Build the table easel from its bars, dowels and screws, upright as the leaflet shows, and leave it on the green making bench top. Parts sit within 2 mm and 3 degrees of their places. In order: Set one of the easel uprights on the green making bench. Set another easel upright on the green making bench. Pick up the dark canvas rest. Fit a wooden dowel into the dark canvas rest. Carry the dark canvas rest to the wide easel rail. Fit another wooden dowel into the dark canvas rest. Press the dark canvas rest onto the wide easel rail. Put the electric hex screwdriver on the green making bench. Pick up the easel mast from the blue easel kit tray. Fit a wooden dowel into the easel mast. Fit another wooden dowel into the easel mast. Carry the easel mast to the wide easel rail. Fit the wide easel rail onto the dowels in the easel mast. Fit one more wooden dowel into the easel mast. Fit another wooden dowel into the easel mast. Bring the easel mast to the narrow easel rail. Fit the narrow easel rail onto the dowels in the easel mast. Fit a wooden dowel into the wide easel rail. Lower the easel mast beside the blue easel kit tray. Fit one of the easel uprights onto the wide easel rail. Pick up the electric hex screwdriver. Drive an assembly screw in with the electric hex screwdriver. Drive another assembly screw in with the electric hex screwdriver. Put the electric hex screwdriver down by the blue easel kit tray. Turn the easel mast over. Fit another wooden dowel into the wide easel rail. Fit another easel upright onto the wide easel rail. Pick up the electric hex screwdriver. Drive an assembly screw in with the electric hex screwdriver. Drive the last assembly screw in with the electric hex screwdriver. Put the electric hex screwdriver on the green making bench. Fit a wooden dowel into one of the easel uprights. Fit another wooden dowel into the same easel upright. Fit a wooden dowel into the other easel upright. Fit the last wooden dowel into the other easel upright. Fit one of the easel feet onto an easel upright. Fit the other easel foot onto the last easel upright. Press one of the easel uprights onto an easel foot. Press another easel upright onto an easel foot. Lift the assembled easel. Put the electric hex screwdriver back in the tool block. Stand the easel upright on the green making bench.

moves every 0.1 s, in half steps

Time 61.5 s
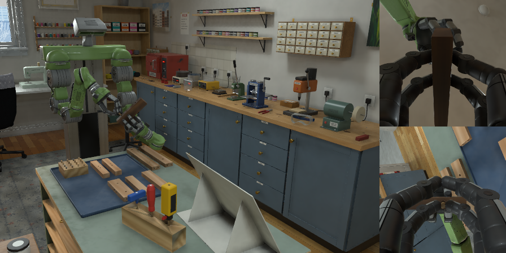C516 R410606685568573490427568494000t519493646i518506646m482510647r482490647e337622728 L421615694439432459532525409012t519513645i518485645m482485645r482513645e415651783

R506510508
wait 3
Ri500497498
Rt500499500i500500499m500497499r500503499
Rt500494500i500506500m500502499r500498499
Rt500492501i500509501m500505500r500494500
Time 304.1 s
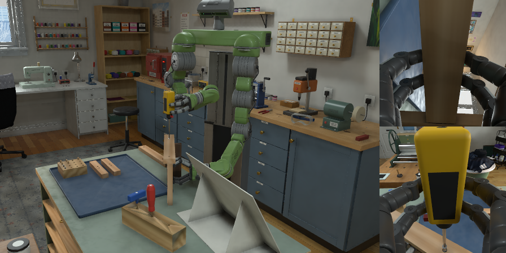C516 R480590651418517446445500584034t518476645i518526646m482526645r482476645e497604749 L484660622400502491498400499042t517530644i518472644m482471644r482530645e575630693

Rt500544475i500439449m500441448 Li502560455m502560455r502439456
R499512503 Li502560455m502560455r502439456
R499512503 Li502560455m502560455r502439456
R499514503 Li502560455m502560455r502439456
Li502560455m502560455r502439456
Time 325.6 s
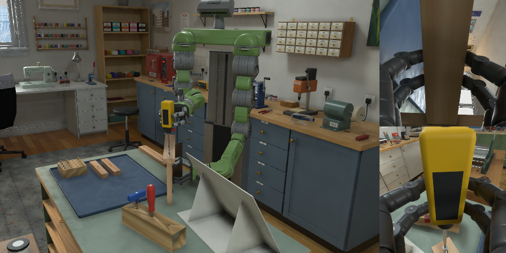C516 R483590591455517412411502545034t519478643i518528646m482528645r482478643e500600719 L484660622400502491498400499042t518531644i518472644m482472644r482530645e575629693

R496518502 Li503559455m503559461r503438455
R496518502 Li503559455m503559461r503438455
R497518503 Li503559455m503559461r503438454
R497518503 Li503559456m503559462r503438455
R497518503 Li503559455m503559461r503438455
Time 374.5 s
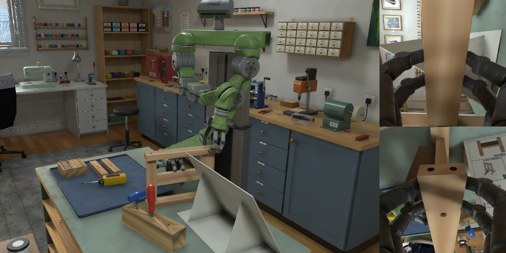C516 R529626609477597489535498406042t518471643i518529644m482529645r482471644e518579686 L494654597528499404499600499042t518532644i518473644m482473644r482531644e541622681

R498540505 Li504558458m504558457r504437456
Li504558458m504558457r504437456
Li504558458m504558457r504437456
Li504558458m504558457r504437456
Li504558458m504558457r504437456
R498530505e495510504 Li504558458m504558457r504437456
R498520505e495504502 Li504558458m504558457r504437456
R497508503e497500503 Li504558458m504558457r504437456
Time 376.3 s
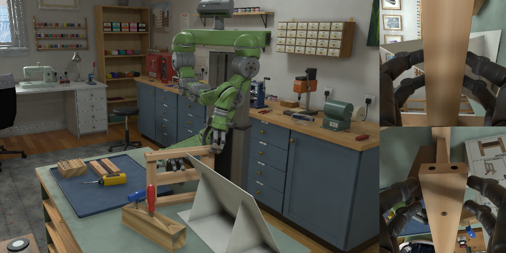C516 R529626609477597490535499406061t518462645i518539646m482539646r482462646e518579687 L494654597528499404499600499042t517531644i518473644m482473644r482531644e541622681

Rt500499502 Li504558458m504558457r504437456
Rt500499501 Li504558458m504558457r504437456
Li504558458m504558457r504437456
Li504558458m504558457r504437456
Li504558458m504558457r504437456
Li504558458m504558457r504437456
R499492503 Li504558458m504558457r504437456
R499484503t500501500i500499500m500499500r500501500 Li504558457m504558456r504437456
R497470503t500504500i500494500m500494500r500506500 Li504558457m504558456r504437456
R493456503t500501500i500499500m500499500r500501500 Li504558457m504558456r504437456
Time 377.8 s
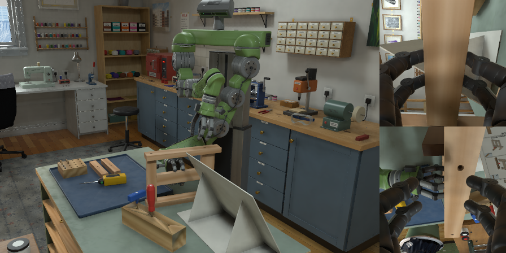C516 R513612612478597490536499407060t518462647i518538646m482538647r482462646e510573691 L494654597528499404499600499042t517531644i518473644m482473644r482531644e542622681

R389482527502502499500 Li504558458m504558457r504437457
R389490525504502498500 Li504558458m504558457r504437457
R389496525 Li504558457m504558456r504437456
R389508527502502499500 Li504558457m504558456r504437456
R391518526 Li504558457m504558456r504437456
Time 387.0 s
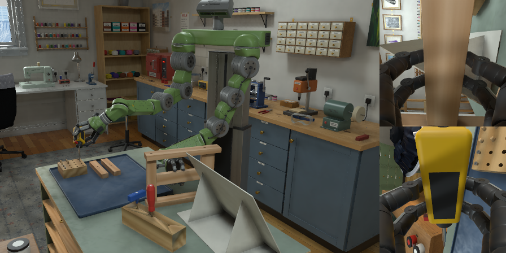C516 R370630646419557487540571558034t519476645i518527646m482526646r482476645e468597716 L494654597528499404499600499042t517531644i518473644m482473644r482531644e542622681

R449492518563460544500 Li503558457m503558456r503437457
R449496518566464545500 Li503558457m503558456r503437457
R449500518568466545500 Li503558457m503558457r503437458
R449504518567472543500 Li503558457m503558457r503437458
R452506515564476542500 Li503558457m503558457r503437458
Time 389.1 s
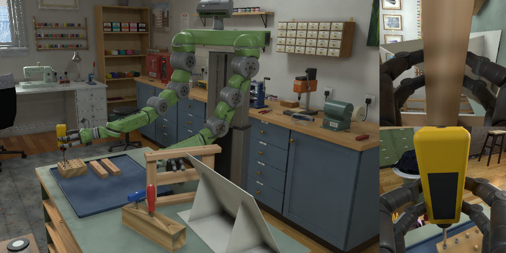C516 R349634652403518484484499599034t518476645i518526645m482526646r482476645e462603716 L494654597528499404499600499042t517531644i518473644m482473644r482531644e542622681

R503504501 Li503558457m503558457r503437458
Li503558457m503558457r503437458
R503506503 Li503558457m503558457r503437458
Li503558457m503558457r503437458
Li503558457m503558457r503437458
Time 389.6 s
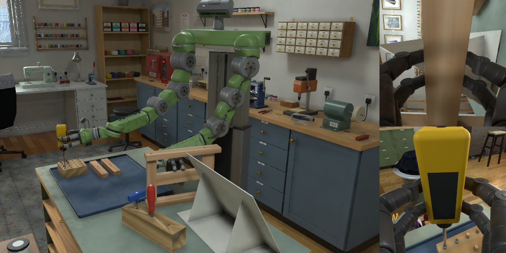C516 R349635652403518484484499599034t518476645i518526645m482526646r482476645e462604716 L494654597528499404499600499042t517531644i518473644m482473644r482531644e541622681

Li503558457m503558457r503437458
R503498501 Li503558457m503558457r503437458
R503490501 Li503558457m503558457r503437458
R503484501 Li503558457m503558457r503437458
R502476499 Li503558457m503558457r503437458
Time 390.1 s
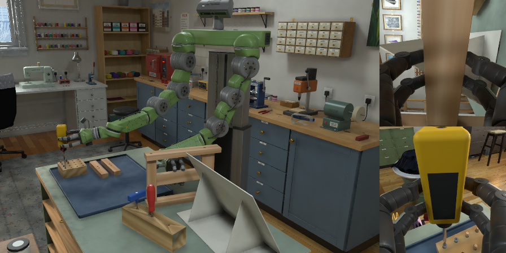C516 R349634652403518484484499599034t518476645i518526645m482526646r482476645e462603717 L494654597528499404499600499042t517531644i518473644m482473644r482531644e542622681

R503478501 Li503558457m503558457r503437458
R503484501 Li503558457m503558457r503437458
R503492501 Li503558457m503558457r503437458
Li503558457m503558457r503437458
Li503558457m503558457r503437458
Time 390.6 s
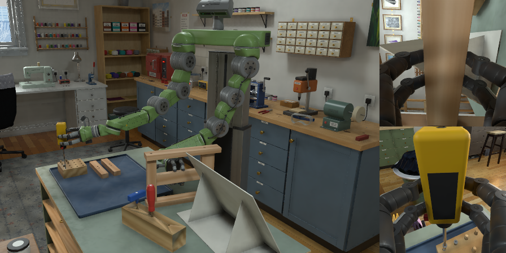C516 R349632653403518484484499599034t518476645i518526645m482526646r482476645e462603717 L494654597528499404499600499042t517531644i518473644m482473644r482531644e542622681

R504494498 Li503558457m503558457r503437458
R504488498 Li503558457m503558457r503437458
R503480501 Li503558457m503558457r503437458
R503468501 Li503558457m503558457r503437458
R504456500 Li503558457m503558457r503437458
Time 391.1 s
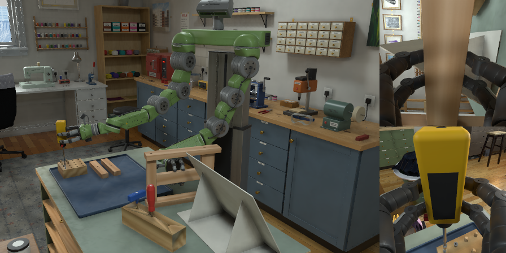C516 R349628652403518484484499599034t518476645i518526645m482526646r482476645e463602717 L494654597528499404499600499042t517531644i518473644m482473644r482531644e542622681

R508444494 Li503558457m503558457r503437458
R515436485500498500500t501545473r500558455 Li503558457m503558457r503437458
R530434465501494502500 Li503558457m503558457r503437458
R544432446501492502500 Li503558457m503558457r503437458
R556436434501490502500 Li503558457m503558457r503437458
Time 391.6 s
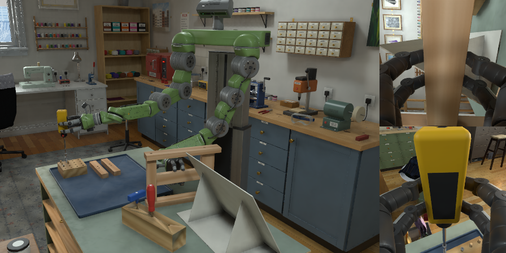C516 R355613645403518481480499598034t518476645i518526645m482526646r482476645e465596716 L494654597528499404499600499042t517531644i518473644m482473644r482531644e542622681

R562434427499488503500 Li503558457m503558457r503437458
R567438429499486503500e520472480 Li503558457m503558457r503437458e497500499
R570438430501486502500 Li503558457m503558457r503437458
R573444433500486500500 Li503558457m503558457r503437458
R575444432500486500500 Li503558457m503558457r503437458
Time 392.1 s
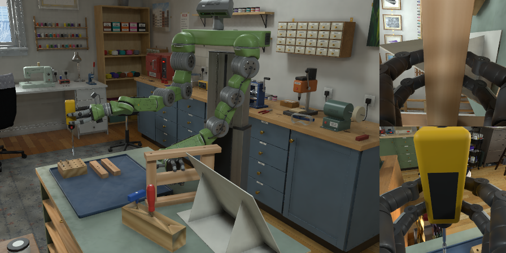C516 R372597626406517469469499595034t519476645i518526645m482526646r482476645e471590711 L494654597528499404499600499042t517531644i518473644m482473644r482531644e542622681

R579446435500486500500 Li503558457m503558457r503437458
R582448438500486500500 Li503558457m503558457r503437458
R585454441500484500500 Li503558457m503558457r503437458
R588456442499484503500 Li503558457m503558457r503437458
R593460444499484503500 Li503558457m503558457r503437458
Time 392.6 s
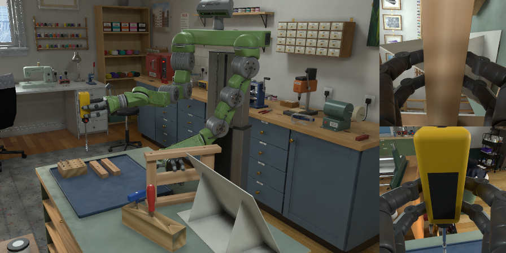C516 R394585609411516457456498590034t519476645i518526645m482526646r482476645e478585707 L494654597528499404499600499042t517531644i518473644m482473644r482531644e542622681

R597464447500484500500 Li503558457m503558457r503437458
R598468450502484499500 Li503558457m503558457r503437458
R600472454500484500500 Li503558457m503558457r503437458
R602478460500482500500 Li503558457m503558457r503437458
R604480463499482498500 Li503558457m503558457r503437458
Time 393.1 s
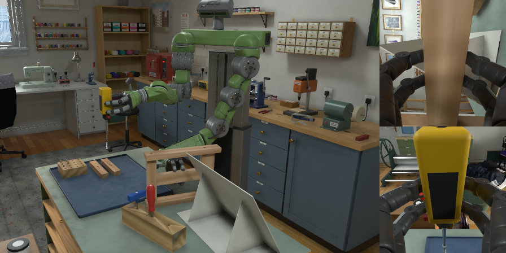C516 R421577595419516444443498582034t519476645i518526645m482526646r482476645e486582705 L494654597528499404499600499042t517531644i518473644m482473644r482531644e542622682

R607484466501482497500 Li503558457m503558457r503437458
R608488468502482499500 Li503558457m502558457r503437458
R611492473500482500500 Li503558457m502558457r503437458
R610492478499482498500 Li503558457m502558457r503437458
R606494482501482497500 Li503558457m502558457r503437458
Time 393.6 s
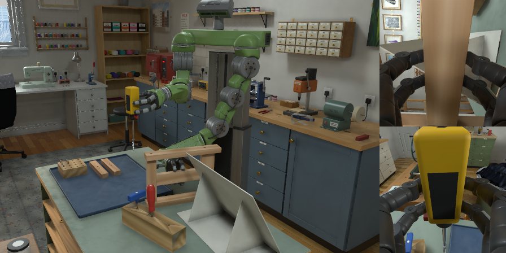C516 R450575587429518432431498572034t519476645i518526645m482526646r482476645e495582705 L494654597528499404499600499042t517531644i518473644m482473644r482531644e542622682

R592496486502484499500 Li503558457m502558457r503437458
R567500493500488500500 Li502558457m502558457r503437458
R540498498500492500500 Li502558457m502558457r503437458
R516498502 Li502558457m502558457r503437458
Li502558456m502558456r503437458
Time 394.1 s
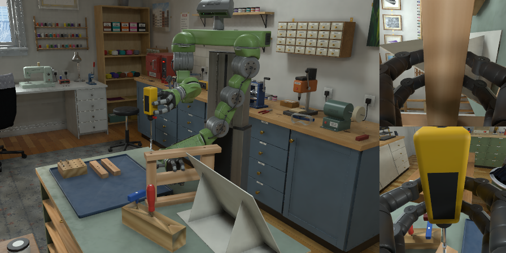C516 R466575584435518426424498565034t519476645i518526645m482526646r482476645e500582706 L494654597528499404499600499042t517531644i518473644m482473644r482531644e542622681

R501498502 Li502558456m502558456r503437458
Li502558456m502558456r503437458
Li502558456m502558456r503437458
R502498504 Li502558457m502558457r503437459
Li502558457m502558457r503437459
Li502558456m502558456r503437458
Li502558456m502558456r503437458
Li502558456m502558456r503437458
Li502558457m502558457r503437459
Li502558457m502558457r503437459
Li502558456m502558456r503437458
R500498504 Li502558456m502558456r502437458
Li502558456m502558456r502437458
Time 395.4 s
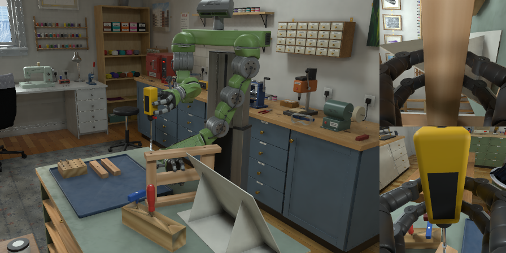C516 R465575585436519426424498565034t519476645i518526645m482526646r482476645e499582706 L494654597528499404499600499042t517531644i518473644m482473644r482531644e542622681

R502498504 Li502558457m502558457r502437459
Li502558457m502558457r502437459
Li502558456m502558456r502437458
Li502558456m502558456r502437458
R500498504 Li502558456m502558456r502437458
R500500504497502499500 Li502558457m502558457r502437459
R500500504t500544474i500441448m500440448 Li502558457m502558457r502437459
R500502504 Li502558456m502558456r502437458
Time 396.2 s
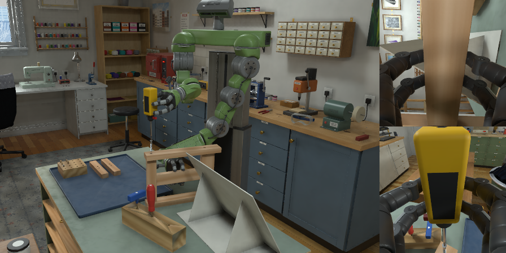C516 R465575585435518426425499566034t519476645i518526645m482526646r482476645e500583706 L494654597528499404499600499042t517531644i518473644m482473644r482531644e542622681

R500504504498500501500 Li502558456m502558456r502437458
R499508503 Li502558456m502558456r502437458
R501510502 Li502558457m502558457r502437459
R501512502 Li502558457m502558457r502437459
R502516504 Lt501451473i502558456m502558456r502437458
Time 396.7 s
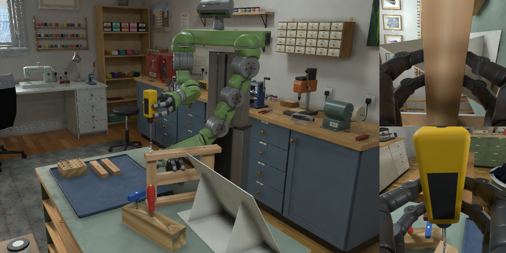C516 R465578585435517426425500566034t518476645i518526645m482526645r482475645e499584707 L494654597528499404499600499042t517531644i518473644m482473644r482531644e542622681

R502518504 Li502558456m502558456r502437458
R501514502 Li502558456m502558456r502437458
R503510501 Li502558456m502558456r502437458
R501506502 Li502558456m502558456r502437458
Li502558456m502558456r502437458
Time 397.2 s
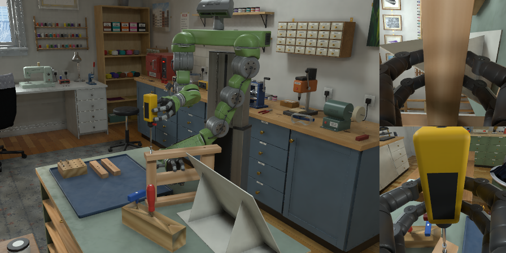C516 R465582585435517426425500566034t518476645i518526645m482526645r482475645e499586707 L494654597528499404500600499042t518531644i518473644m482473644r482531644e542622681

R501502502 Li502558456m502558456r502437458
Li502558456m502558456r502437458
R502500504 Li502558456m502558456r502437458
R502500504 Li502558456m502558456r502437458
R501502502 Li502558456m502558456r502437458
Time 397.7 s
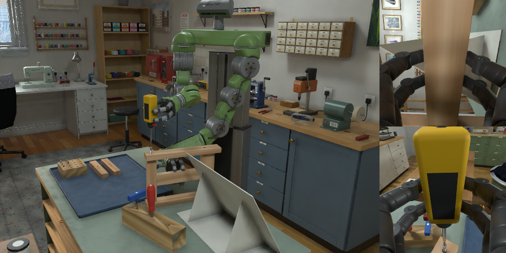C516 R465583585435517426425500566034t518476645i518526645m482526645r482475645e499586708 L494654597528499404500600499042t518531644i518473644m482473644r482531644e542622681

Li502558456m502558456r502437458
R501502502 Li502558456m502558456r503437458
Li502558456m502558456r503437458
R501502502 Li502558456m502558456r503437458
R501504502 Li502558456m502558456r503437458
Li502558456m502558456r503437458
R501506502 Li502558456m502558456r503437458
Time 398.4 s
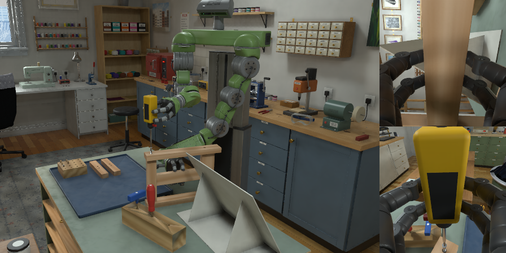C516 R465583585435517426425500566034t518476645i518526645m482526645r482475645e499586707 L494654597528499404500600499042t518531644i518473644m482473644r482531644e541622681

Li502558456m502558456r503437458
R501508502 Li502558456m502558456r503437458
R501510502 Li502558456m502558456r503437458
Li502558456m502558456r503437458
R501512502 Li503558456m502558456r503437458
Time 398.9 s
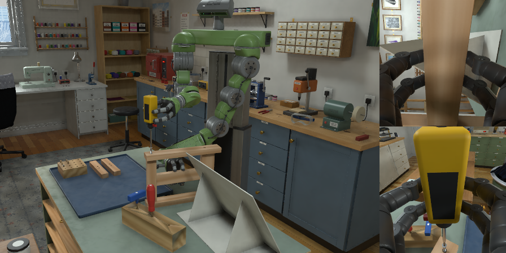C516 R465583585435517426425500566034t519476645i518526645m482526645r482476645e499587708 L494654597528499404500600499042t518531644i518473644m482473644r482531644e541622681

Li503558456m502558456r503437458
R501512502502500499500 Li503558456m503558456r503437458
R501514502 Li503558456m503558456r503437458
Li503558456m503558456r503437458
R498516501 Li503558456m503558456r503437458
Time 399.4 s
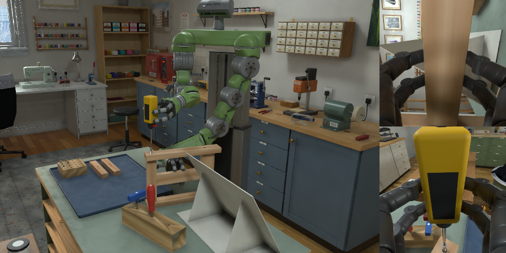C516 R465584585436516425424500565034t519476645i518526645m482526645r482476645e499587708 L494654597528499404500600499042t518531644i518473644m482473644r482531644e541622681

Li503558456m503558456r503437458
Li503558456m503558456r503437458
R501514502 Li503558456m503558456r503437458
Li503558456m503558456r503437458
Li503558456m503558456r503437458
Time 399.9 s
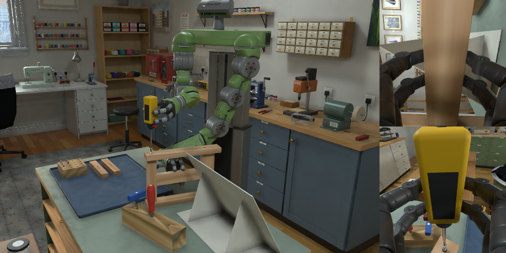C516 R465584585436517425424500565034t519476645i518526645m482526645r482476645e499587708 L494654597528499404500600499042t518531644i518473644m482473644r482531644e541622681

Li503558456m503558456r503437458
R501512502 Li503558456m503558456r503437458
R501514502 Li503558456m503558456r503437458
Li503558456m503558456r503437458
R499514503 Li503558456m503558456r503437458
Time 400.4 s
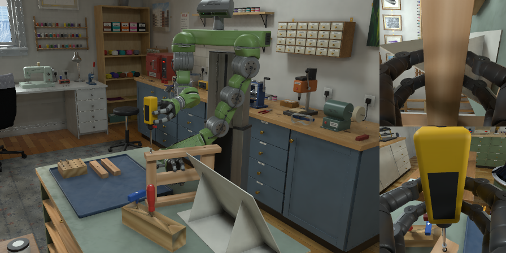C516 R465585585436517425424500565034t519476645i518526645m482526645r482476645e499587708 L494654597528499404500600499042t518531644i518473644m482473644r482531644e541622681

R499516503 Li503558456m503558456r503437458
Li503558456m503558456r503437458
R501516502 Li503558456m503558456r503437458
R501516502 Li503558456m503558456r503437458
R501518502 Li503558456m503558456r503437458
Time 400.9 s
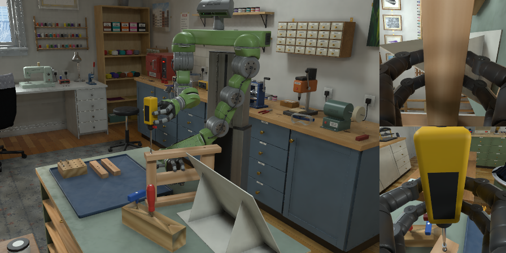C516 R465585585436516425424500565034t519476645i518526645m482526645r482476645e499588708 L494654597528499404500600499042t518531644i518473644m482473644r482531644e541622681

Li503558456m503558456r503437458
R498518501 Li503558456m503558456r503437458
R498518501 Li503558456m503558456r503437458
R501520502 Li503558456m503558456r503437458
R501520502 Li503558456m503558456r503437459
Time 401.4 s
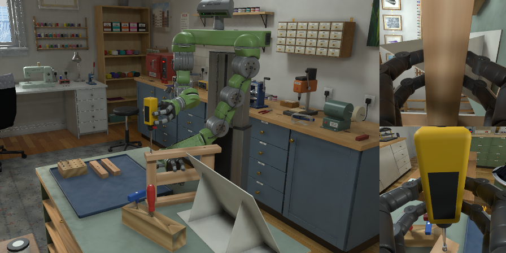C516 R465586585436516425424500565034t519476645i518526645m482526645r482476645e499588708 L494654597528499404500600499042t518531644i518473644m482473644r482531644e541622681

Li503558456m503558456r503437459
R498520501 Li503558456m503558456r503437458
R498520501 Li503558456m503558456r503437458
R499522503t499544475i501441448m501440448r501558455 Li503558456m503558456r503437459
Li503558456m503558456r503437459
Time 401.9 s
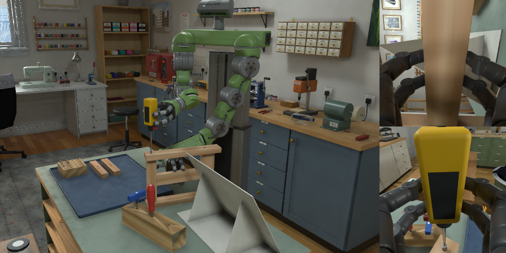C516 R465586585437516424423500564034t518476645i518526645m482526645r482476645e499588708 L494654597528499404500600499042t518531644i518473644m482473644r482531644e541622681

R501522502 Li503558456m503558456r503437459
Li503558456m503558456r503437458
R498522501 Li503558456m503558456r503437459
R499522503 Li503558456m503558456r503437459
R499522503 Li503558456m503558456r503437459
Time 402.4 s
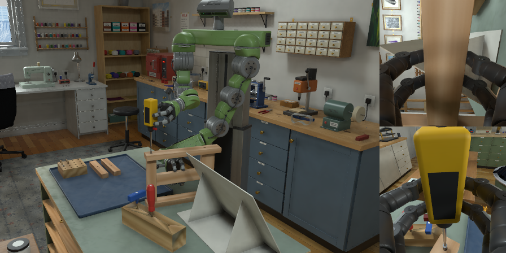C516 R465587585437516424423500564034t518476645i518526645m482526645r482476645e499589709 L494654597528499404500600499042t518531644i518473644m482473644r482531644e541622681

R499524503 Li503558456m503558456r503437459
Li503558456m503558456r503436459
R499524503 Li503558456m503558456r503437459
Li503558456m503558456r503436458
R499524503 Li503558456m503558456r503436458
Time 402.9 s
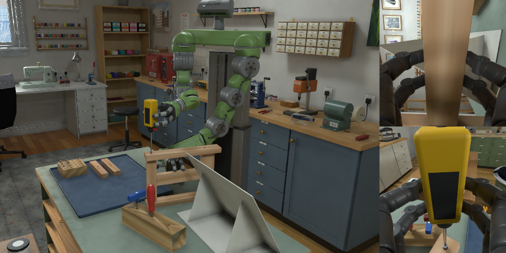C516 R465587585437516424423500564034t518476645i518526645m482526646r482476645e499589709 L494654597528499404500600499042t518531644i518473644m482473644r482531644e541622681

R499524503 Li503558456m503558456r503436458
R499524503 Li503558456m503558456r503436458
R497524503 Li503558456m503558456r503436458
R497524503 Li503558456m503558456r503436458
R498524501 Li503558456m503558456r503436458
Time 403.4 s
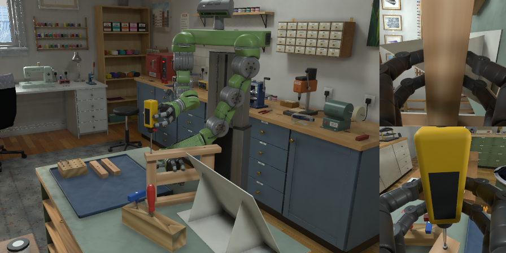C516 R465588585437516424423500564034t518476645i518526645m482526646r482476644e499589709 L494654597528499404500600499042t518531644i518473644m482473644r482531644e541622681

R498524501 Li503558456m503558456r503436458
Li503558456m503558456r503436459
Li503558456m503558456r503436459
Li503558456m503558456r503436458
Rt501544476m500439447r500557457 Li503558456m503558456r503436458
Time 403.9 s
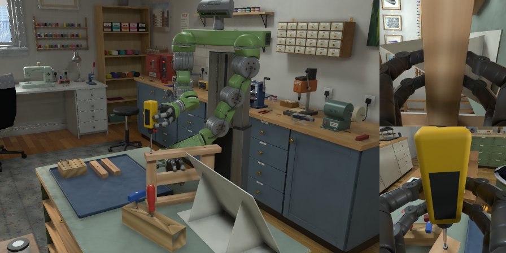C516 R465589585437516424423500563034t518476645i518526645m482527646r482476644e499589709 L494654597528499404500600499042t518531644i518473644m482473644r482531644e541622681

Li503558456m503558456r503436458
Li503558456m503558456r503436458
R499520503 Li503558456m503558456r503436459
R499520503 Li503558456m503558456r503436459
R499522503 Li503558456m503558456r503436458
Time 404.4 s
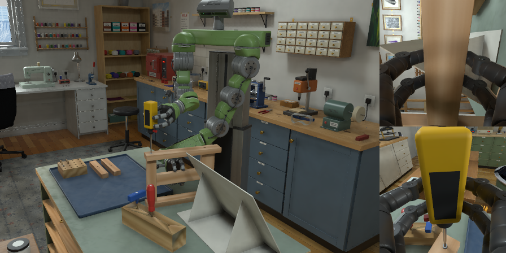C516 R465589585438516424423500563034t518476645i518526645m482527646r482476644e499590709 L494654597528499404500600499042t518531644i518473644m482473644r482531644e541622681

Li503558456m503558456r503436458
Li503558456m503558456r503436458
Li503558456m503558456r503436458
Li503558456m503558456r503436458
Li503558456m503558456r503436459
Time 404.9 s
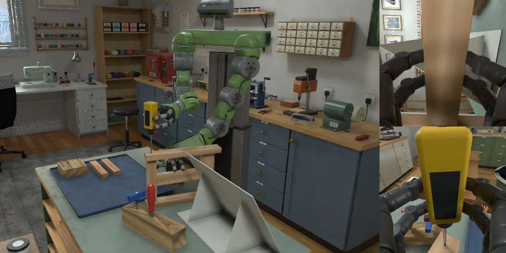C516 R465590585438516423422499563034t518476645i518526645m482527646r482477644e499590709 L494654597528499404500600499042t518531644i518473644m482473644r482531644e541622681

R497518503 Li503558456m503558456r503436459
R498520505t500542478i500439445m500438445r501555460 Li503558456m503558456r504436458
R498522505 Li503558456m503558456r504436458
R499524503 Li503558456m503558456r504436458
Li503558456m503558456r504436458
Li503558456m503558456r504436458
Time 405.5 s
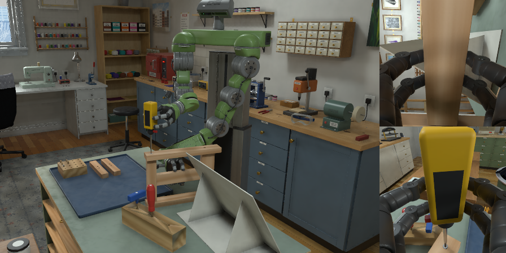C516 R466590585438515423422500562034t518477644i518528646m482528646r482478643e499590710 L494654597528499404500600499042t518531644i518473644m482473644r482531644e541622681

R497524503 Li503558456m503558456r504436458
Rt500541478i500439444m500438444r501555461 Li503558456m503558456r504436458
Li503558456m503558456r504436459
R497522503 Li503558456m503558456r504436459
R497518503e504492489 Li503558456m503558456r504436458
R499506503e504486489 Li503558456m503558456r504436458
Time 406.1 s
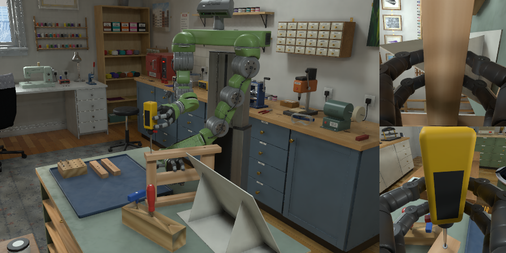C516 R465590585438516423422500562034t518477644i518528646m482528646r482478643e498590710 L494654597528499404500600499042t518531644i518473644m482473644r482531644e541622681

R499490503 Li503558456m503558456r504436458e503502501
R499472503 Li503558456m503558456r504436459
R500450504 Li503558456m503558456r504437459
R502426504 Li503558456m503558456r504437459
R500410504t501544471i500439451m500438450r500556456 Lt500453475i500560457m500560457r500438455
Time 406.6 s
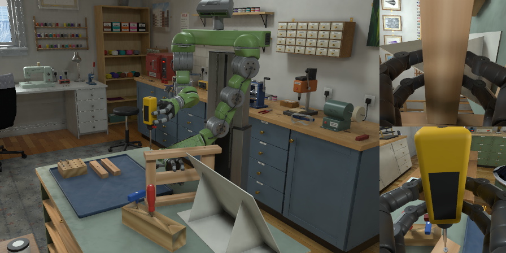C516 R465581585437517424423500564034t518475645i518526644m482526644r482475645e499586708 L493654597528499404500600499042t518530643i518472644m482472644r482530645e542622682

R487444506502508499500t500547469i500442456m500441455r500559452 L506498504
R461456506500514500500t500548468i500443458m500442457r500560450 L506492504
R434480509502518499500 L502478505500502500500
R410500513501520497500 L499458512500506500500
R396512522499524498500 L495440524498514501500t501452474i500559458m500558458
